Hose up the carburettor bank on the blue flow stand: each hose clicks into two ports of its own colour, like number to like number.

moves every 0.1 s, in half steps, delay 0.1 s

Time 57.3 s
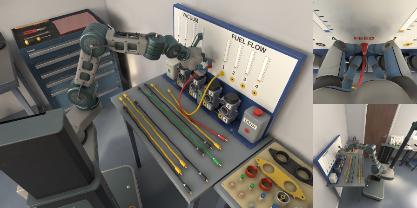C543 R544639461564564542501554416029t500476657i523500657m500524657r476500657e435583426

R409482443488478507500
R400502444482468510500
R408518467476458515500
R425528493472452516500
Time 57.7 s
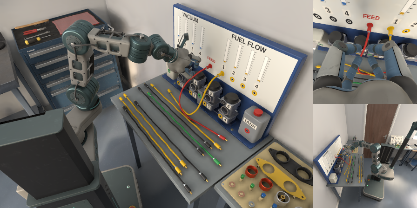C543 R525637449553571546515545412029t500476657i523500657m500524657r476500657e423578422

R445532513471446514500
R456532525473444514500
R463532531476442515500
R467534534480442515500
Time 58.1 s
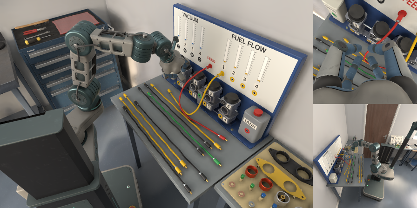C543 R511644453525586545549529418029t500476657i523500657m500524657r476500657e429579421

R470540532487440516500
R474550531495440515500
R486574528510444513500e595548484
R498596525523450514500
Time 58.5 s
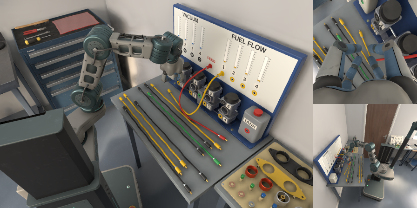C543 R505653459500589545574530440029t500476657i523500657m500524657r476500657e440582420

R511610517535460511500
R522612510539472510500
R520592507535484507500
R515568505526490504500e563556465
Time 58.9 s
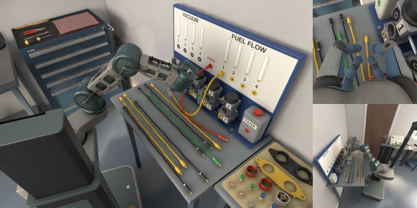C543 R507675463478576562583548471029t500476657i523500657m500524657r476500657e464598413

R509536501513496501500
hold
hold
R498498501500500500500
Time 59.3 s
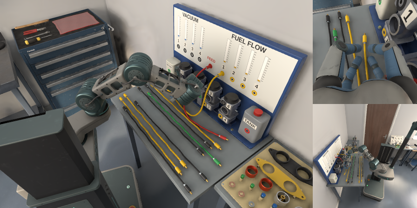C543 R509682463475570567583551478029t500476657i523500657m500524657r476500657e472606409

R500500500m500499500
R500500504
R493500520
R487504540
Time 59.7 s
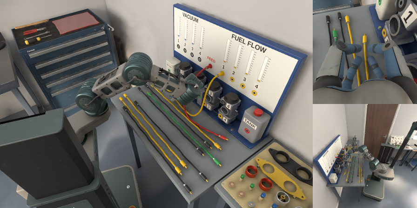C543 R509682464475570567583551478028t500476657i523500657m500523657r476500657e472606409

R479512559
R477522564
R484536544
R494544518
